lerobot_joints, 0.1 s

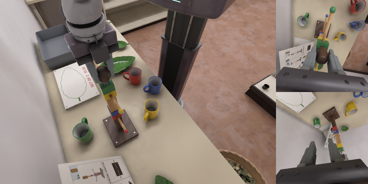R joints 34 28 25 133 -73 -46 -6, 367 -206 368, 50 50 -71, -70 71 1, 35. L joints -13 51 -14 100 0 42 85, 509 84 396, 1 0 -100, -95 31 -1, 33. Torso joints 988. Base. Camera 644 333 694, -42 -38 -82, -65 76 -2
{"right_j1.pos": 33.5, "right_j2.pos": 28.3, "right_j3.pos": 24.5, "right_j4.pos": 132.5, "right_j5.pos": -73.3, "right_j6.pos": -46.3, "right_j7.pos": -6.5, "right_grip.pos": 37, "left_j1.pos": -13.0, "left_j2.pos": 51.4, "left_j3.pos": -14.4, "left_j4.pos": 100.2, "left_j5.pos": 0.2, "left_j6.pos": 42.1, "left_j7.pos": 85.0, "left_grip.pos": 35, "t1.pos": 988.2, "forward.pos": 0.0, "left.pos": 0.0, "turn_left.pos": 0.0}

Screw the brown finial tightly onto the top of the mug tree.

{"right_j1.pos": 33.5, "right_j2.pos": 28.3, "right_j3.pos": 24.5, "right_j4.pos": 132.5, "right_j5.pos": -73.3, "right_j6.pos": -46.3, "right_j7.pos": -6.5, "right_grip.pos": 37, "left_j1.pos": -13.2, "left_j2.pos": 52.4, "left_j3.pos": -13.9, "left_j4.pos": 100.1, "left_j5.pos": 0.3, "left_j6.pos": 40.8, "left_j7.pos": 85.1, "left_grip.pos": 0, "t1.pos": 988.3, "forward.pos": -0.1, "left.pos": 0.2, "turn_left.pos": 0.0}
